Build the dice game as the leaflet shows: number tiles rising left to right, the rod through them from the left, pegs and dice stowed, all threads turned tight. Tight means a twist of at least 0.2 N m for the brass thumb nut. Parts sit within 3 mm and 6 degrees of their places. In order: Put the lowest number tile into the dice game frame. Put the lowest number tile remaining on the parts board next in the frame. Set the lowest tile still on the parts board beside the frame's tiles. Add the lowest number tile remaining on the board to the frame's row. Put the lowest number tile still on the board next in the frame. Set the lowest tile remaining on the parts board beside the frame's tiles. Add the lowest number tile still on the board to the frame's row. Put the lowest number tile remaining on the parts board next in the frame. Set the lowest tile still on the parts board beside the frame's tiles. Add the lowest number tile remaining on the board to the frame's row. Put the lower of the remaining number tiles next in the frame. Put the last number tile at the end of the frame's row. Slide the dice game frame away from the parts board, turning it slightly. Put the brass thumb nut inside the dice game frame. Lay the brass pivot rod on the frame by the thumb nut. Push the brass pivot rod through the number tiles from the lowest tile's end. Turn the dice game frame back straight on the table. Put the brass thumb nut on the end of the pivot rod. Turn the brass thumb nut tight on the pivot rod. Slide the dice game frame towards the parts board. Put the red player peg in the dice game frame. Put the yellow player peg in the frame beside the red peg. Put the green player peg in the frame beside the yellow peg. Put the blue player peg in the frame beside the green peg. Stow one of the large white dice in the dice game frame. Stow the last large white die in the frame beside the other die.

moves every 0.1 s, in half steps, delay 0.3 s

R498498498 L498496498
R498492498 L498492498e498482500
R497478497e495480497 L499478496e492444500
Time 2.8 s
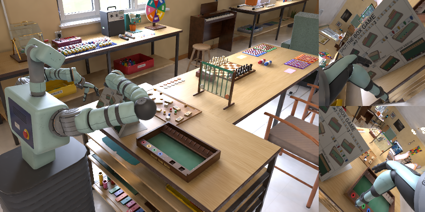C530 R465673558500600500568500574081t513490603i518589604m503590605e488631477 L399692612500600500432500426081t513510603i518411604m503410605e323666636

R497462495502500500500e490462494 L497462497e487418495
R497450495e490452494 L497450497502500498500e486414491
R497442497e489448496 L497442497e488416491
R498446498e489452498 L498446498e491428490
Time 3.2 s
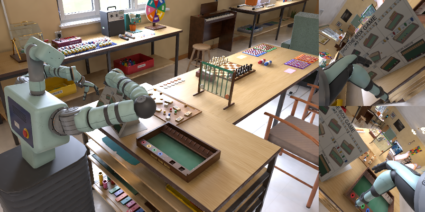C530 R465669558500600500568500574081t513490603i518589604m503590605e488629476 L399689612500600500432500426081t513510603i518411604m503410605e322660636

R498458500e492460500 L500458500e494444491
R500464502e494462499 L500462500e496452493
R500464500e494464499 L500464500e496456493
R500462498e496464499 L498462498e496454493
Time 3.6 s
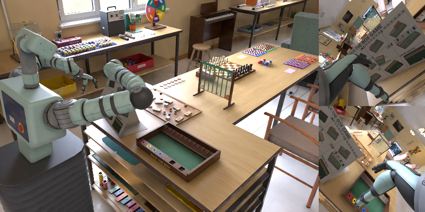C530 R464658558500600501568499574081t513490603i518589604m503590605e485618474 L399678612501600500433501426081t513510603i518411604m503410605e319641634

R500462498e496462499 L497462497e496452493
R498464498e496460501 L498464498e496452493
R498472498e496464501 L500470500498500502500e499456494
R500486500498500500500 Le500472498
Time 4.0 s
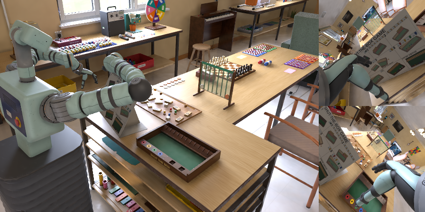C530 R465650558500600500568500574081t513490603i518589604m503590605e484609474 L399670612501600500433501426081t513510603i518411604m503410605e318630632

hold
R500500500500500500500
hold
hold
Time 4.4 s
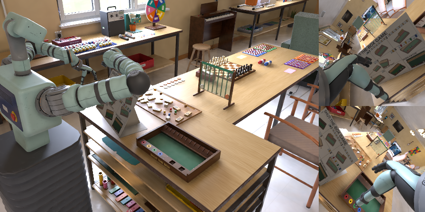C530 R465646558500600499568501574081t513490603i518589604m503590605e483602474 L399666612500600499433499426081t513510603i518411604m503410605e317620631

hold
hold
Li501500500
Lm501500500
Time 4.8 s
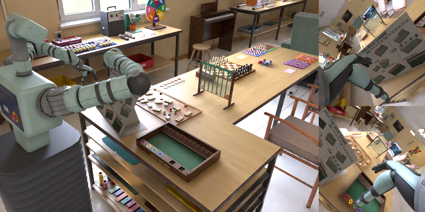C530 R465646558500600500567500574081t513490603i518589604m503590605e483603474 L399666612500600499433499426081t513510603i518411604m503410605e318620631

Li502500500m502500500
R500496498
hold
hold
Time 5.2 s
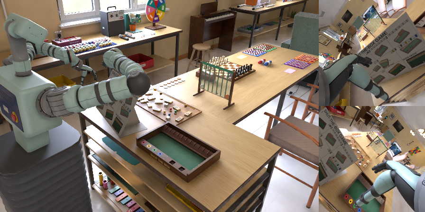C530 R465646558500600500567500574081t513490603i518589604m503590605e483603474 L399665612500600500433499426081t513510603i519411604m504410605e318620631

hold
hold
hold
Ri501500500
Rm501500500
Ri502500500m502500500
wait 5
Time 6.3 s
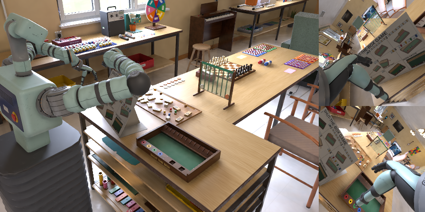C530 R465646558500600500567500574081t513490603i520589604m505590605e483603473 L399665612500600500433499426081t513510603i520411604m505410605e318620631

L498496500500500498500
L500494508500496492500
L503490524500492484500e477496497
L507486539500488473500e462488494
L506478554502484465500e453486490
L503468567505486458500e440484487
L497458575510490453500e428484482
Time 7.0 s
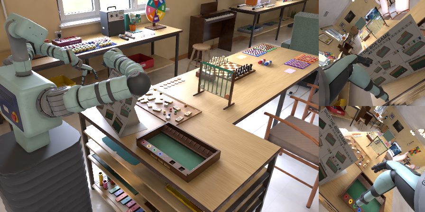C530 R465646558500600500567500574081t513490603i520589604m505590605e483603473 L400665615506600499435503424081t513510603i520411604m505410605e315620631

L487450579515496451500e422484475
L474440576520506452500e418472464
L459442561524516460500e412468455
L444450542527526473500e418468447
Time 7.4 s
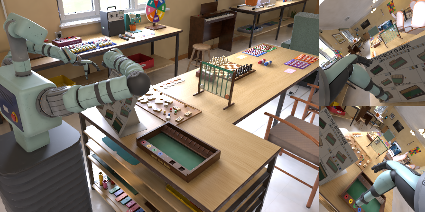C530 R465646558500600500567500574081t513490603i520589604m505590605e483603473 L402658629535593505447524419081t513510603i520411604m505410605e302617628

L432460524530532487500e423460440
L419484506527538502500
L406508491521540520500
L393528481514538536500
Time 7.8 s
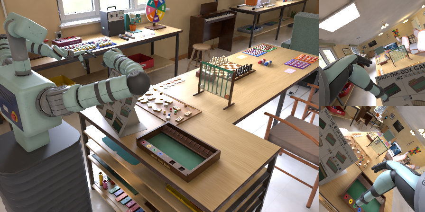C530 R465646558500600500567500574081t513490603i520589604m505590605e483602473 L395646644561578514449552431081t513510603i520411604m505410605e283609618

L382542478507532548500
L372546478502526553500e470456431
L370544479498518554500e477464436
L377538481494510553500e485466444
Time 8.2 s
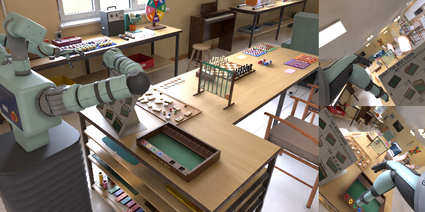C530 R465646558500600500567500574081t513490603i520589604m505590605e483602473 L374647643555583510426553458081t513510603i520411604m505410605e270599602

L392528484492504547500e494470456
L413516487492502539500e499476467
L442508491494500526500e499484480
L472502494497500515500e500492492
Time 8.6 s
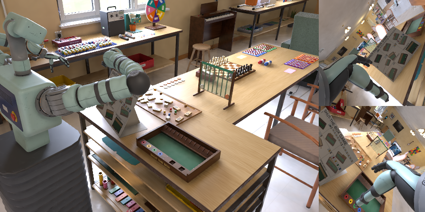C530 R465646558500600500567500574081t513490603i520589604m505590605e483602474 L346657638520598504407521470081t513510603i520411604m505410605e264591588

L491498496499500506500
L497498497
hold
hold
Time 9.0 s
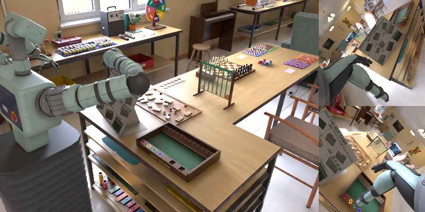C530 R465646558500600500567500574081t513490603i520589604m505590605e483602474 L332660636501600500405501470081t513510603i520411604m505410605e264587583

hold
hold
L499494496
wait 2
L501496496
